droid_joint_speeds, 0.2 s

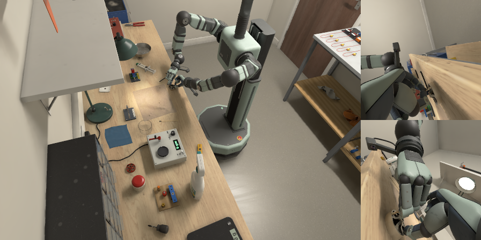R joints 120 2 5 114 -70 39 -84, 516 22 48, 52 48 -70, 38 61 70, 40, tips 12 3 104, 13 76 106, 5 37 63, -8 34 56. L joints 121 34 31 123 -20 10 -146, 483 23 28, 75 -30 -59, 33 94 -5, 0, tips 14 -32 90, 16 -44 92, 5 -37 55, -9 -35 48. Torso joints 669. Base. Camera 832 1123 1115, -21 -58 -79, -95 32 2

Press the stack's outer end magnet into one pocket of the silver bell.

[0.00, 0.00, 0.00, 0.00, 0.00, 0.00, 0.00, 0.50, 0.000, 0.000, 0.000, 0.000, 0.000, 0.000, 0.000, 0.000, 0.000, 0.000, 0.000, 0.000, -0.01, 0.00, 0.00, -0.02, 0.00, -0.01, 0.00, 0.99, 0.000, 0.000, 0.000, 0.000, 0.000, 0.000, 0.000, 0.000, 0.000, 0.000, 0.000, 0.000, 0.000, 0.000, 0.000, 0.00]
